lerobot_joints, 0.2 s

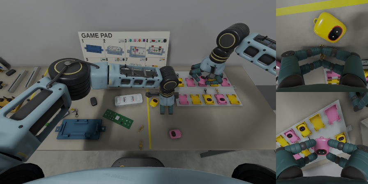R joints 80 62 -80 101 86 -91 -26, 479 -300 882, 0 1 -100, 43 90 0, 22, tips 19 -20 108, 19 19 107, -19 18 106, -19 -19 107. L joints 80 -5 -102 76 85 -68 -104, 397 -144 775, -2 -17 -99, 99 -12 0, 0, tips 18 7 108, 19 -8 108, -19 -7 109, -19 6 108. Torso joints 631. Base. Head 0 56. Camera 124 -2 1319, 56 0 -83, 0 -100 0
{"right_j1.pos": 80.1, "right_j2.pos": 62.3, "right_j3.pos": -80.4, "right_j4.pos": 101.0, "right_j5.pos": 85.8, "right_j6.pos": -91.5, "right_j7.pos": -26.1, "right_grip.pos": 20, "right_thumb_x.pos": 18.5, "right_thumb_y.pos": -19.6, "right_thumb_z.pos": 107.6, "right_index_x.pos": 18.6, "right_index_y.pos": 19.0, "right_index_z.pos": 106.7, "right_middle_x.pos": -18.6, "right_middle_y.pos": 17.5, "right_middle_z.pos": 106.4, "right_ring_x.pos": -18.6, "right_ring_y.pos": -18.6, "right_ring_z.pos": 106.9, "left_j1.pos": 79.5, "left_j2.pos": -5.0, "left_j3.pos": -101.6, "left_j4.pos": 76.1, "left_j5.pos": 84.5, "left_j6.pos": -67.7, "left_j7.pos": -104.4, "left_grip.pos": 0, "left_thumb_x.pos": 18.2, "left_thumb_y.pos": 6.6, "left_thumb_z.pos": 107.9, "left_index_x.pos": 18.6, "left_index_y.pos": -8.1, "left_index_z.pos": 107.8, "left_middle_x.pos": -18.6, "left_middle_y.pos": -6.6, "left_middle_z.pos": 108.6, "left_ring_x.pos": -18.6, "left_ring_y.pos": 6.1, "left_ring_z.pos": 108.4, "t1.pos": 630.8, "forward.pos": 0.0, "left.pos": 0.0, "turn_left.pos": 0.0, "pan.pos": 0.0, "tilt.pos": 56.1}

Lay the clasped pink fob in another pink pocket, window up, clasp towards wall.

{"right_j1.pos": 79.3, "right_j2.pos": 62.1, "right_j3.pos": -79.5, "right_j4.pos": 102.7, "right_j5.pos": 88.4, "right_j6.pos": -91.1, "right_j7.pos": -14.7, "right_grip.pos": 7, "right_thumb_x.pos": 18.5, "right_thumb_y.pos": -11.3, "right_thumb_z.pos": 103.2, "right_index_x.pos": 18.6, "right_index_y.pos": 3.3, "right_index_z.pos": 93.8, "right_middle_x.pos": -18.6, "right_middle_y.pos": 4.6, "right_middle_z.pos": 98.3, "right_ring_x.pos": -18.6, "right_ring_y.pos": -4.0, "right_ring_z.pos": 96.7, "left_j1.pos": 81.8, "left_j2.pos": -3.7, "left_j3.pos": -100.2, "left_j4.pos": 78.7, "left_j5.pos": 85.9, "left_j6.pos": -68.9, "left_j7.pos": -103.0, "left_grip.pos": 0, "left_thumb_x.pos": 18.2, "left_thumb_y.pos": 5.1, "left_thumb_z.pos": 107.2, "left_index_x.pos": 18.6, "left_index_y.pos": -5.9, "left_index_z.pos": 106.6, "left_middle_x.pos": -18.6, "left_middle_y.pos": -4.8, "left_middle_z.pos": 106.8, "left_ring_x.pos": -18.6, "left_ring_y.pos": 3.6, "left_ring_z.pos": 106.8, "t1.pos": 630.5, "forward.pos": 0.0, "left.pos": 0.1, "turn_left.pos": 0.0, "pan.pos": -0.1, "tilt.pos": 56.0}
